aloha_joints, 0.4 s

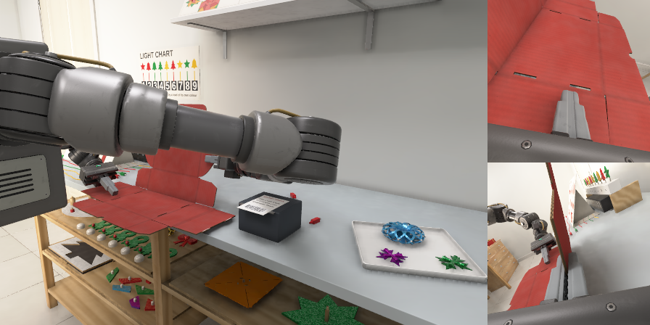R joints 73 50 -96 93 4 36 -93, 586 -134 943, 16 98 -6, 95 -17 -25, 2. L joints 84 53 -116 100 -17 37 -129, 479 185 817, -9 -87 -48, -99 11 0, 0. Torso joints 645. Base. Camera -158 -707 1149, 83 51 -22, 52 -85 1
[1.465, 0.926, -2.018, 1.747, -0.292, 0.637, -2.248, 0.00, 1.279, 0.866, -1.668, 1.627, 0.074, 0.637, -1.627, 0.02, 0.645, 0.000, 0.000, 0.000]

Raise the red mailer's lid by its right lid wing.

[1.465, 0.921, -2.024, 1.744, -0.300, 0.627, -2.248, 0.00, 1.276, 0.819, -1.623, 1.526, -0.013, 0.620, -1.380, 0.37, 0.645, 0.000, 0.000, 0.000]
